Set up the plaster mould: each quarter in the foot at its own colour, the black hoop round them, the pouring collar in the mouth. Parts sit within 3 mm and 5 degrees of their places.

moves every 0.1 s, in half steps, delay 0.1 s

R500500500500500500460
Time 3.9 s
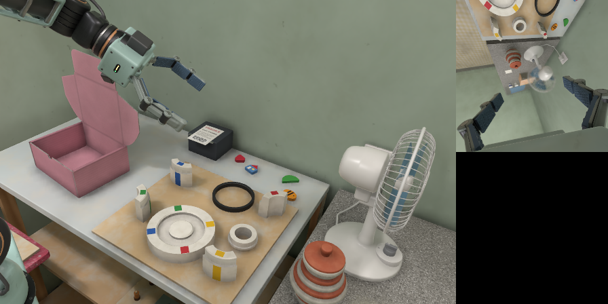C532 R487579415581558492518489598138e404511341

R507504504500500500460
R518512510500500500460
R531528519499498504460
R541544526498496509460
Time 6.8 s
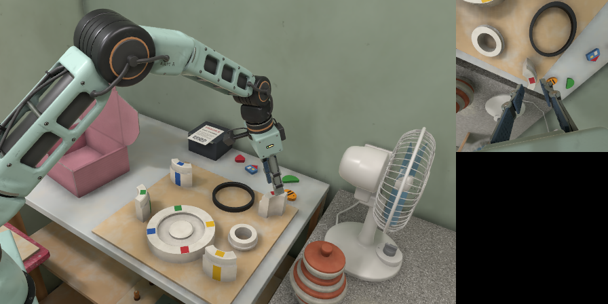C532 R537650447529595508474500597043e461543386

R506536500
R504528501
R502514501
hold
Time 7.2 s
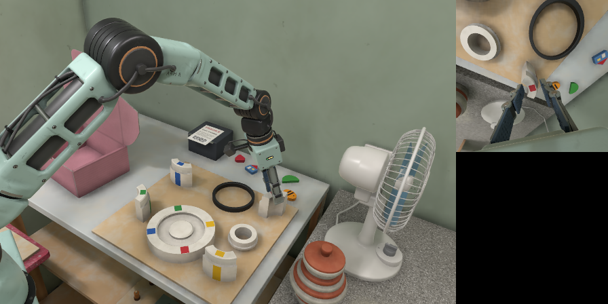C532 R538656447528596508474499597043e463545387

hold
R500500500500500500460
R500500500500500500460
R500500500500500500460
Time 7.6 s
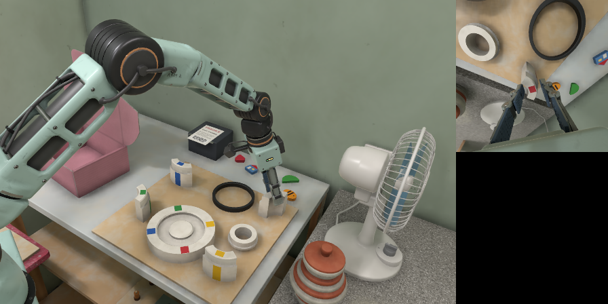C532 R538657447528596508474499597038e463546387

R500500500500500500467
hold
hold
hold
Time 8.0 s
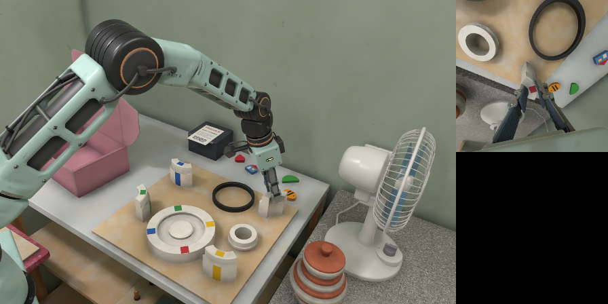C532 R538657447528596508474499597023e463546387

hold
R498482499
R493466496500504500500
R479460487500516500500
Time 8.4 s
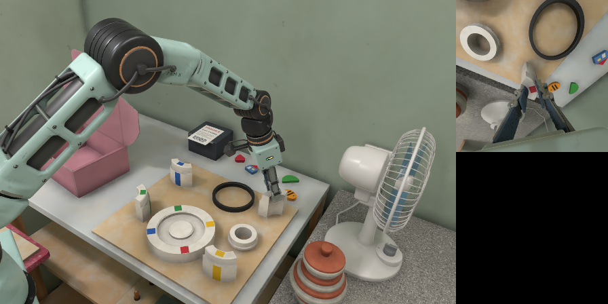C532 R538654447529595508474499597023e463545387

R466466478500530500500
R460474476500546500500
R459482474500560500500
R461488474499568502500
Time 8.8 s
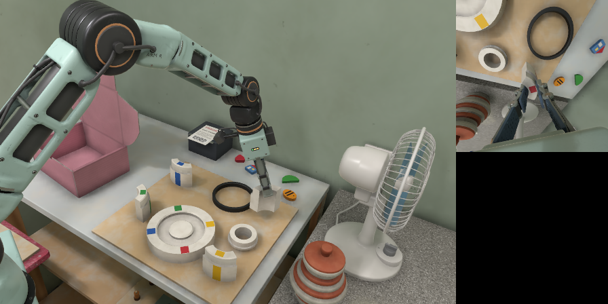C532 R529648441530595499508499600023e453537389

R463490475499570502500
R464492477498572499500
R464494477498572499500
R463496478500572500500
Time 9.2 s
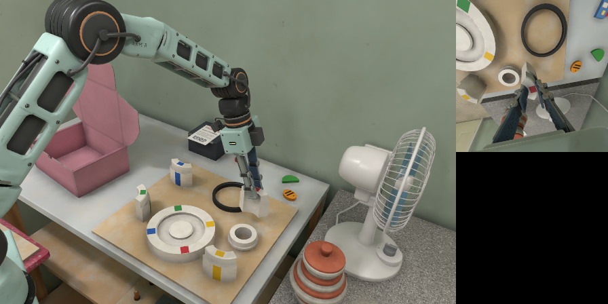C532 R521646436525595483558500582023e447538394

R463496475500572500500
R463496475500570500500e484508521
R462496477500570500500
R463498478498570499500
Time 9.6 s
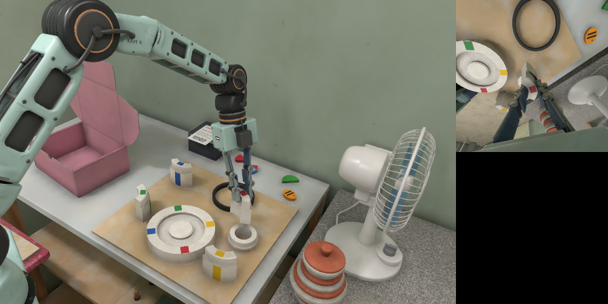C532 R513645431513595473591499541023e444539398

R463498475498572499500
R462498477500572500500
R462496477501572498500
R463496475501572498500
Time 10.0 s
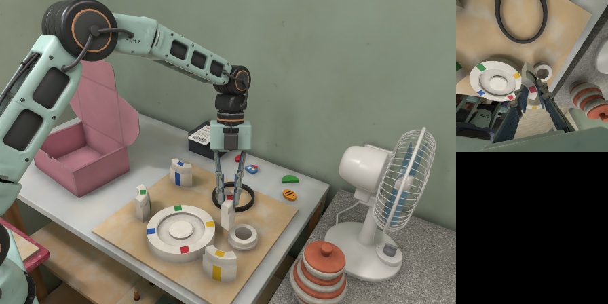C532 R506645427500595469600499494023e444540399

R463496475500570500500
R462498477500572500500
R463500478500572500500
R463498478500570500500
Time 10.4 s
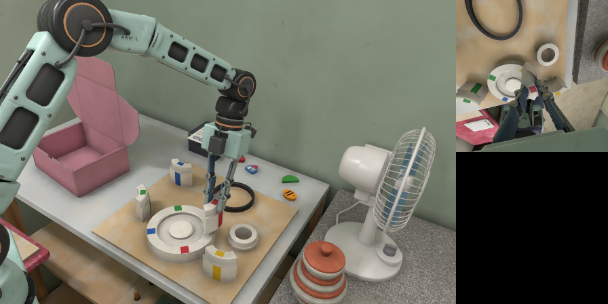C532 R497644421483595475578498438023e442537396

R463498478501570498500
R462498477500568497500e478476483
R460498476498560499500e475476483
R459500477500548500500
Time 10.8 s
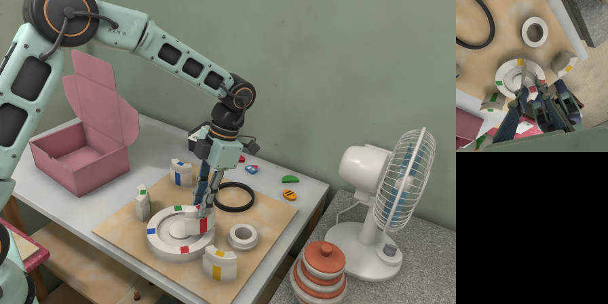C532 R490644417475596485544497410023e440533393

R460504476500536500500
R467508479500522500500
R477512487500510500500
R488508492
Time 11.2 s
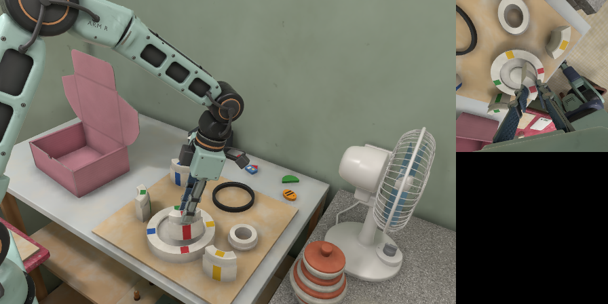C532 R481646412473596491521497402023e435527388

hold
hold
hold
R500500500
R500504500500500503500
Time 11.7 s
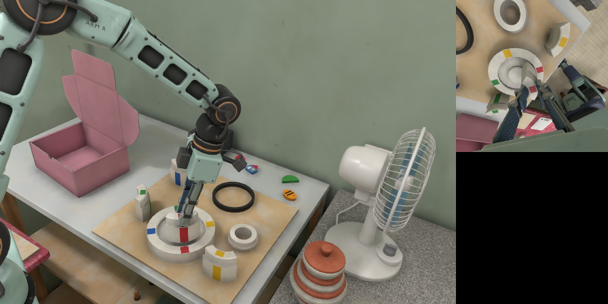C532 R481646411473596491521497402023e434527388

R500508500500500506500
R502510501
R500510500
R500510500
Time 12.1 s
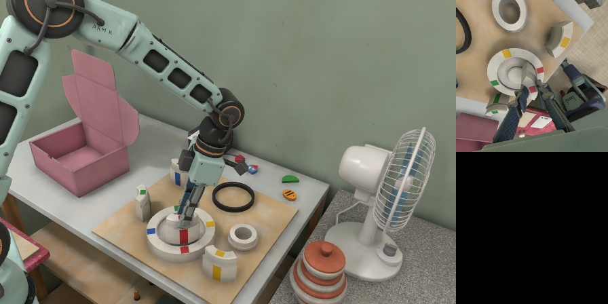C532 R481648411470595491521498402023e436529389

R500510500
R500510500
R500508500
R500504500
